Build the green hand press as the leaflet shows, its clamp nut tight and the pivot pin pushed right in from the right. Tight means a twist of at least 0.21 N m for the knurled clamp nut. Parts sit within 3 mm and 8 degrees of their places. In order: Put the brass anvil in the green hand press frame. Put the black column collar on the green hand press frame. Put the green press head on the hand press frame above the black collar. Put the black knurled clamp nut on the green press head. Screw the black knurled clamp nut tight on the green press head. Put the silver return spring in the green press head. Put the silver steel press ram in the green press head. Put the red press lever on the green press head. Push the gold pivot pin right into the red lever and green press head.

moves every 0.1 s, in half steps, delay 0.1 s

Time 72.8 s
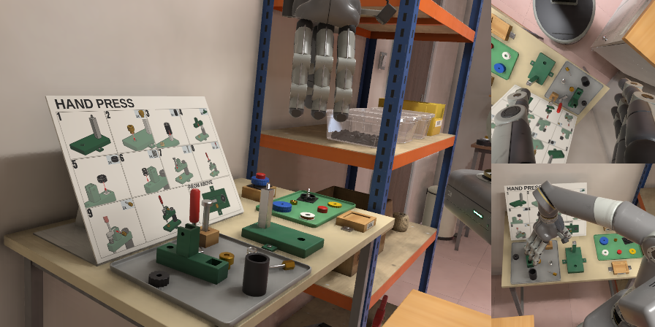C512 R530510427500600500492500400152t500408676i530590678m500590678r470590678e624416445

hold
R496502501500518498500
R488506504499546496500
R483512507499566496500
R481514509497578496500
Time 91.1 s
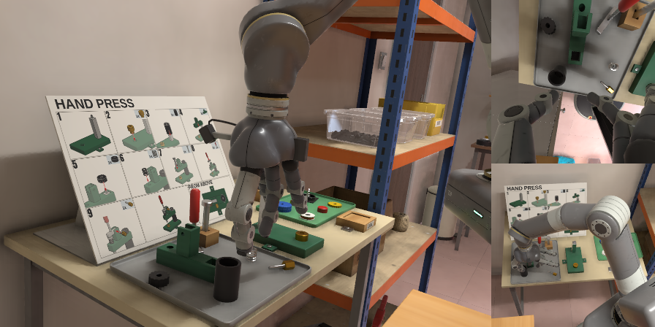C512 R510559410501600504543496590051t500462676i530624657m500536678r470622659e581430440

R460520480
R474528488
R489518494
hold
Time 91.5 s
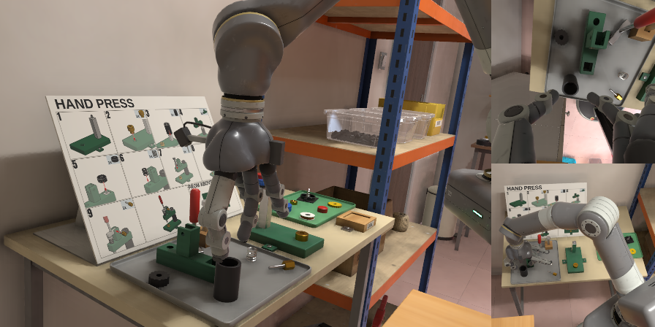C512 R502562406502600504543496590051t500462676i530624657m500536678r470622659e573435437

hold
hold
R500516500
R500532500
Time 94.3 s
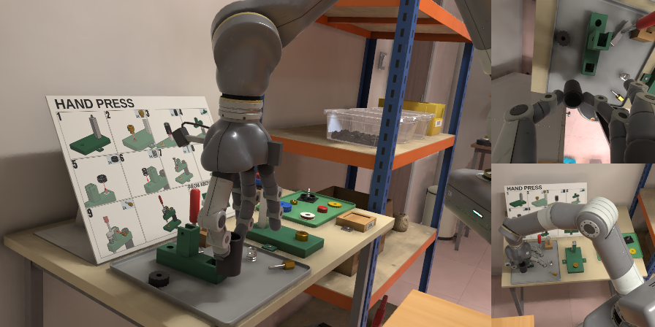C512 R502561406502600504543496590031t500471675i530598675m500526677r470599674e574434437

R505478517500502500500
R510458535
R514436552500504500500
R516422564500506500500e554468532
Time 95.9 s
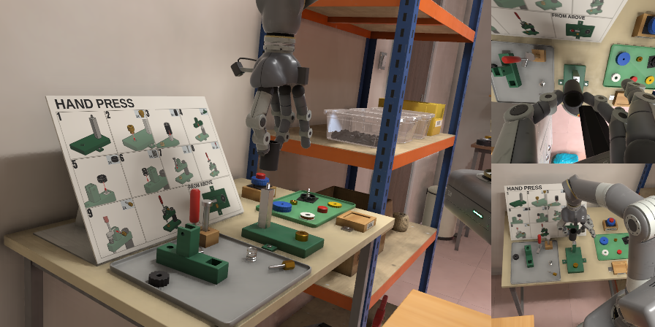C512 R518537473502600503557496582031t500471675i530595677m500526677r470594677e602421453

R501532504502502500500
R500510500
hold
hold
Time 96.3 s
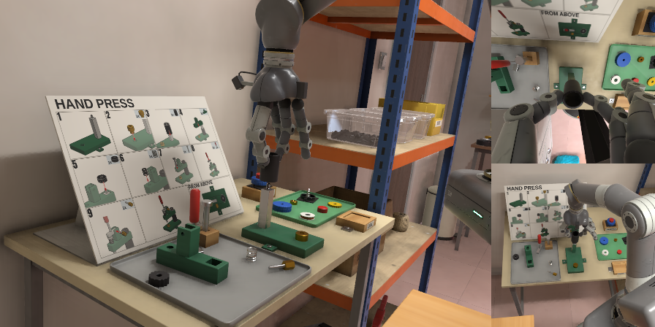C512 R519542475503600504558495582031t500471675i530595677m500526677r470594677e599422455

R500508498
R502518498
R502522498
R500518500
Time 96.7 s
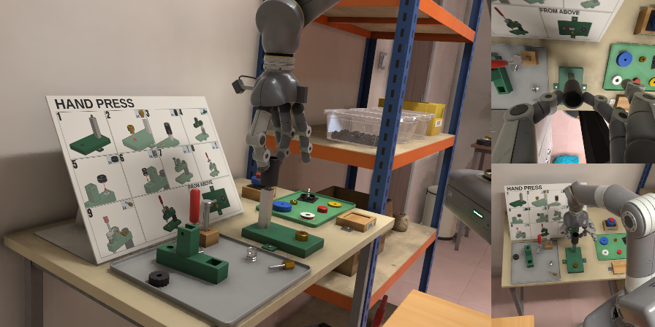C512 R519545474503600504558495582031t500471675i530595677m500526677r470594677e598422455

R500514500
R502510500
R500506500
hold
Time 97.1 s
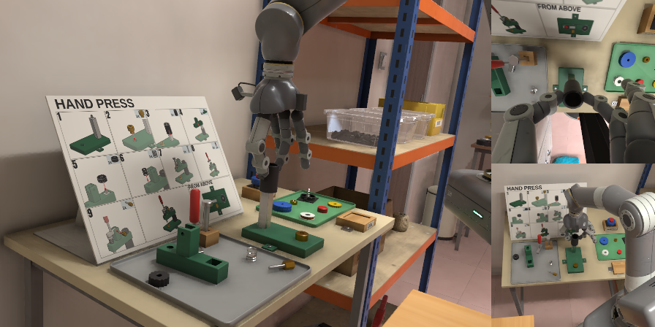C512 R519548474503600504558495582031t500471675i530595677m500526677r470594677e597423455

hold
hold
R502522500
R502546500
R500558500
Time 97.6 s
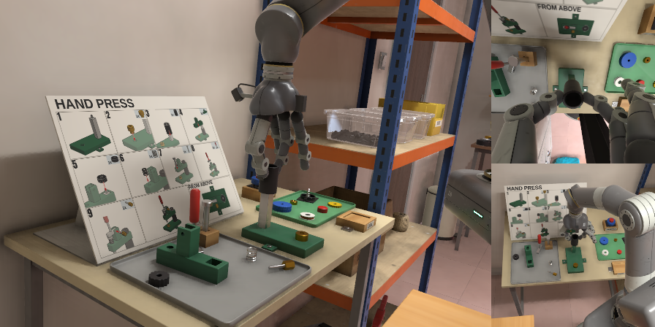C512 R519550474503600504558495582031t500471675i530595677m500526677r470594677e595423456

R498556500
R500552500
R502548500e474514516
R500534500e484510513
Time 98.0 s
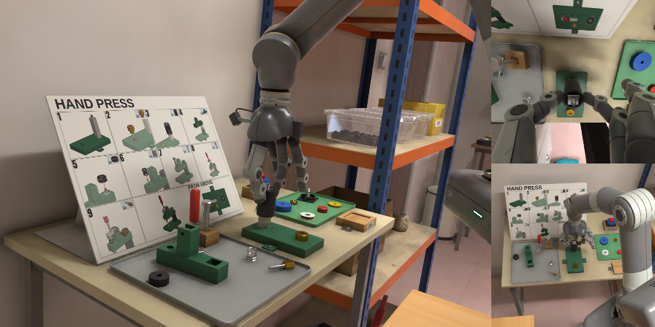C512 R519562474503600504558495582031t500471675i530595677m500526677r470594677e588426457

R500518502t500508498m500488497
R500508500t500503499m500496499
R500502500t500499500m500501500
Rt500498500m500502500
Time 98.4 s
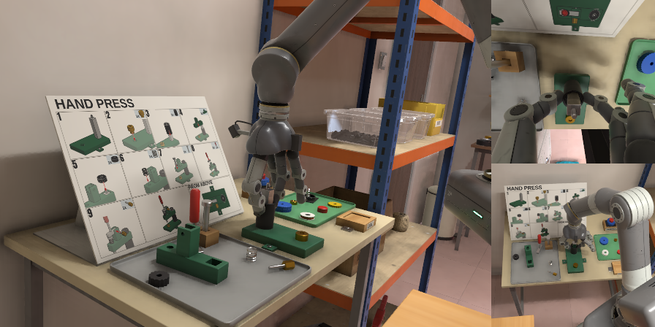C512 R519568474503600504558495582032t500471675i530595677m500527677r470594677e585428459

Rt500496500m500503500
Rt500496500m500504500
Rt500493500i500515492m500507500r500515492
Ri500520488r500517491
Ri500521487r500517490
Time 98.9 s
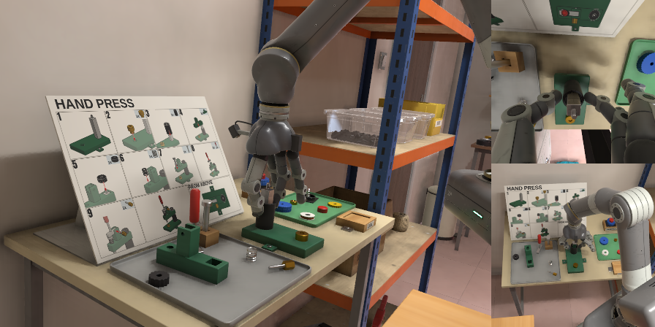C512 R519568474503600504558495582042t500466675i530597676m500532678r470597676e585428459

Ri500516489r500516489
Ri500512491r500514490
Ri500507494r500510491
Rr500505495
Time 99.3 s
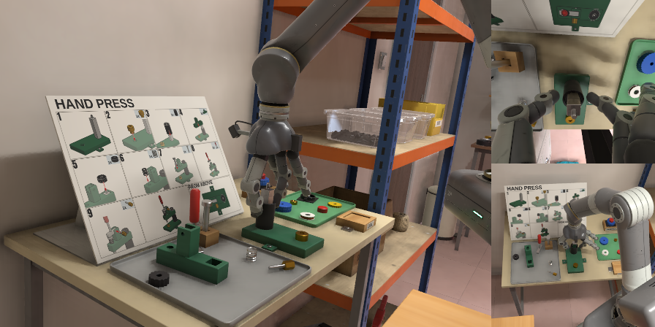C512 R519568474503600504558495582050t500462675i530621660m500536678r470619662e585428459

Ri500502498r500503497
Ri500504496
R500494500t500503500i500504497m500497500
R500468500t500504500m500496500
